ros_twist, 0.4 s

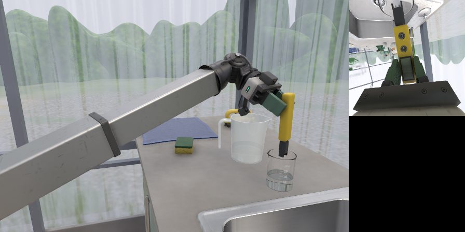R 831 -569 1133, -27 -83 -49, 95 -31 0, 31. Camera 152 -662 1288, 82 51 -27, 53 -85 -2

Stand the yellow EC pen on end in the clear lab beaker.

twist: {linear: {x: -0.002, y: -0.001, z: -0.148}, angular: {x: 0.00, y: 0.00, z: 0.00}}
gripper: {position: 0.000}
